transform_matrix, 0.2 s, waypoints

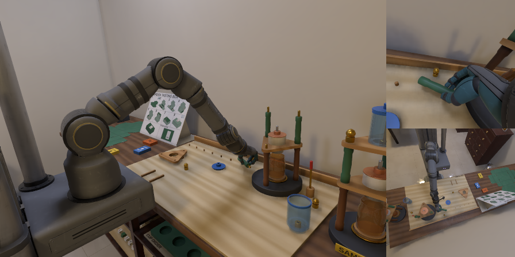R 632 -55 50, 22 38 -90, 86 -51 0, 14, tips 13 26 104, 17 51 106, 4 53 105. Base. Camera -94 -618 492, 60 74 -30, 76 -65 -8
matrix: 0.458 0.860 0.224 0.632 0.771 -0.510 0.381 -0.055 0.443 -0.002 -0.897 0.050; gripper: 0.014; thumb: 0.013 0.026 0.104; index: 0.017 0.051 0.106; middle: 0.004 0.053 0.105
base: 0.000 0.000 0.000

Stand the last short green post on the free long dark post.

matrix: 0.408 0.905 0.122 0.630 0.865 -0.425 0.266 -0.056 0.293 -0.003 -0.956 0.088; gripper: 0.001; thumb: 0.013 0.036 0.101; index: 0.017 0.043 0.103; middle: 0.004 0.048 0.104
base: 0.000 0.001 0.001
